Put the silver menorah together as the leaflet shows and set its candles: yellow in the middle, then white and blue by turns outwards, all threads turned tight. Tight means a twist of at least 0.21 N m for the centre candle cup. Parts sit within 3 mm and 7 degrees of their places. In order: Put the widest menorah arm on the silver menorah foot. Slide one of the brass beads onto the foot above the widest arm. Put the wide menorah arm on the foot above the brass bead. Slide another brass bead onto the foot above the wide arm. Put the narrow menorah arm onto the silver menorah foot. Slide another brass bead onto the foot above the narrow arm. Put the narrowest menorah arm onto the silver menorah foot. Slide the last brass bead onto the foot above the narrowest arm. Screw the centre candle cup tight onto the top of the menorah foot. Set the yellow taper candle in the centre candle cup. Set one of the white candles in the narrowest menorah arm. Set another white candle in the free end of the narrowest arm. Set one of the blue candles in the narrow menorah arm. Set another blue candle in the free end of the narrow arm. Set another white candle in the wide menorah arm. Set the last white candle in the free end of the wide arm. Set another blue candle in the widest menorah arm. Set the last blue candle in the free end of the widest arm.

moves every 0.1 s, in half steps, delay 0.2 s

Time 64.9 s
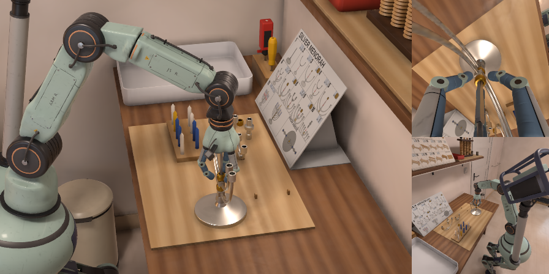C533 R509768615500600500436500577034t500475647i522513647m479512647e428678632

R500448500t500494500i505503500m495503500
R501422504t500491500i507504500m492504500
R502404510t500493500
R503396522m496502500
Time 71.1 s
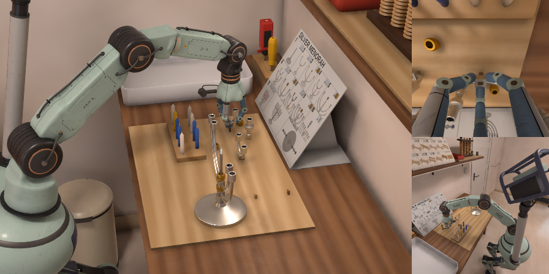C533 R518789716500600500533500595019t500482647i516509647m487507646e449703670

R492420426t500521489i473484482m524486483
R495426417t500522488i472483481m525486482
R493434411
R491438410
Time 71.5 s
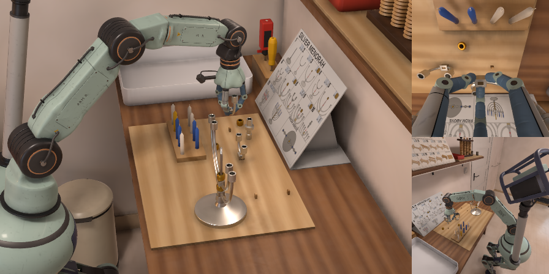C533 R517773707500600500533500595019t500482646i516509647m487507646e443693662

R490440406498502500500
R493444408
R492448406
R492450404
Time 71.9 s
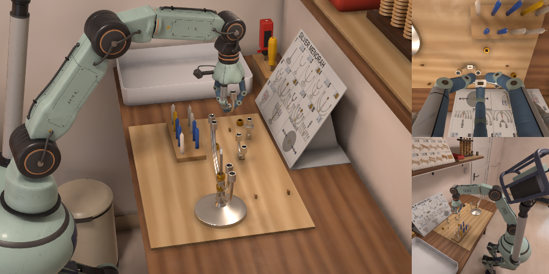C533 R515757685500600500533500594018t500482646i516509647m487507646e436684652

R492452404
R491450402
R491454402
R491456400
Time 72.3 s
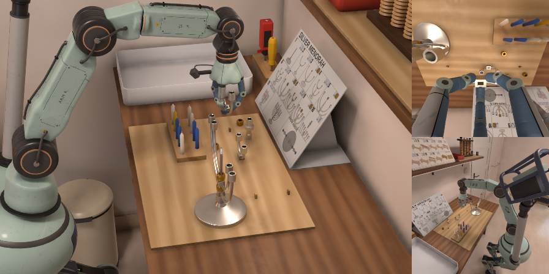C533 R513746664500600500533500594018t500482646i516509647m487507646e429679644

R491460400498502500500
R490462398
R492470395
R492480395
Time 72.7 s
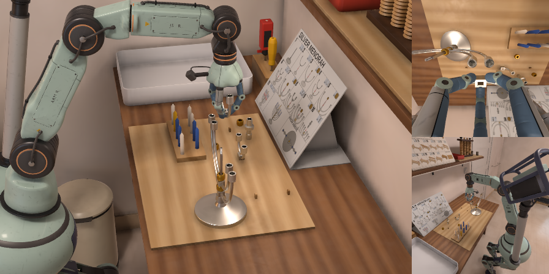C533 R511737643500600500534500594018t500482646i516509647m487507646e425676638

R493502408
R494522426
R497536456
R498538482
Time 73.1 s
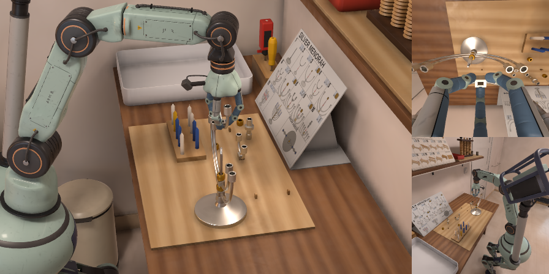C533 R509733621500600500534500594018t500482646i516509647m487507646e423675634

R499524496i473482481
hold
hold
hold
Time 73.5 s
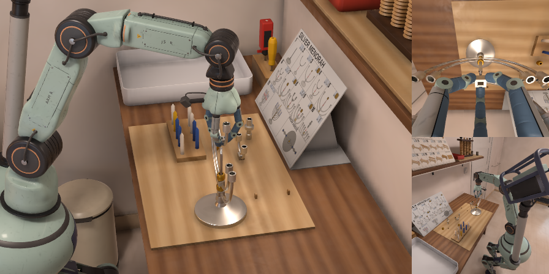C533 R509740615499600500534500594018t500482646i516509647m487507646e424675633

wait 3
R500502500500502500500
R500506500502504502500
R500510500
R500510498
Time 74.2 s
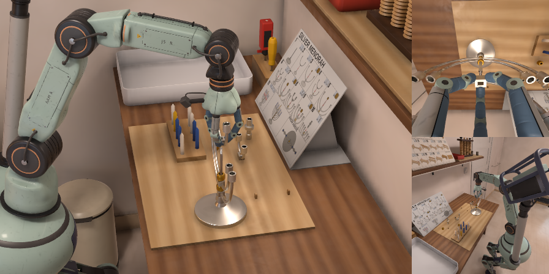C533 R509741615500600499535501594018t500482646i516509647m487507646e424675633

R500510500
R500510500
R500510500
R498508500
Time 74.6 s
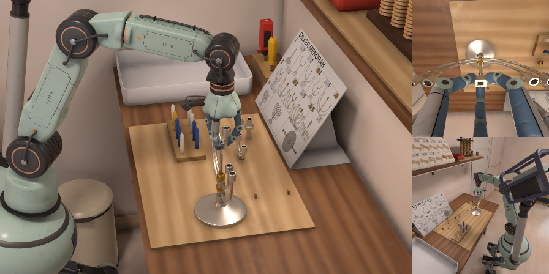C533 R509743615499600501536500593018t500482646i516509647m487507646e424676632

R498508500
R500510500
R500512500
R500510500
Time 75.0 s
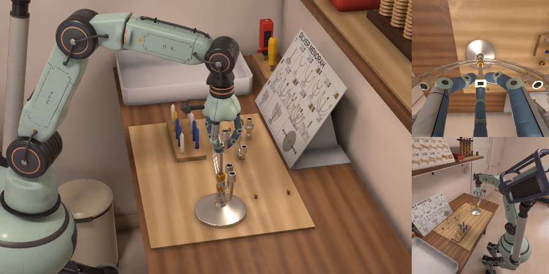C533 R509745615499600500536500593018t500482646i516509647m487507646e424676632

R500510500
R500510500
R500510500
hold
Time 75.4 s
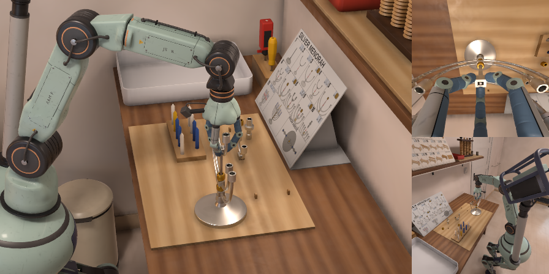C533 R509748615499600500536500593018t500482646i516509647m487507646e425676632

hold
R500500500
R500516500
R500534500
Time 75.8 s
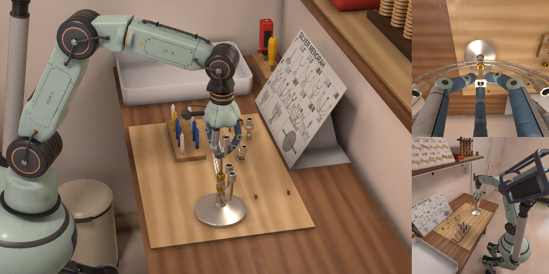C533 R509749615499600501536500593018t500482646i516509647m487507646e425676632

R500548500
R498554500498500498500
R498548500
R500534500
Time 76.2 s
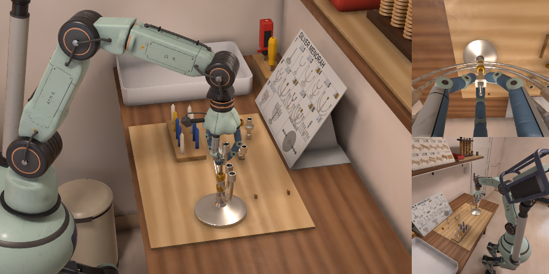C533 R509756615499600501536500593018t500482646i516509647m487508646e426676632

R500518500
hold
hold
hold
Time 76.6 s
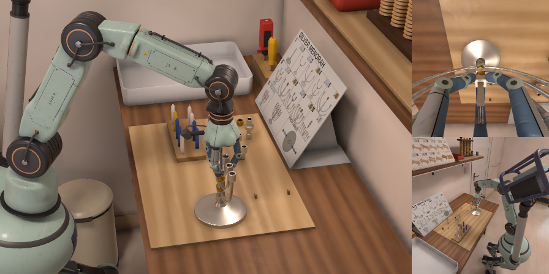C533 R509764615499600500536501593018t500482646i516509647m487508646e427677632

Rt500512495i486490492m514492492
Rt500501500i499500500m501500500
Rt500498500i502501500m498501500
Rt500496500i503502500m497502500
R500500500t500494499i504502499m493504499
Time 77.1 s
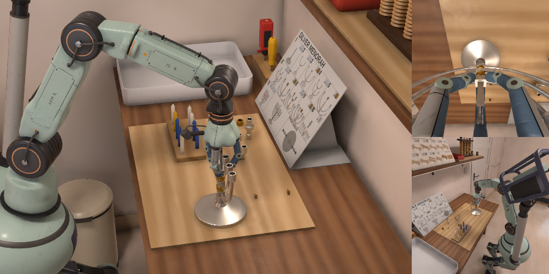C533 R509764615499600499536501593020t500481647i517509647m487508647e427677632

Ri504502499
Rt500498500i502501499
hold
Rt500501500i499500500
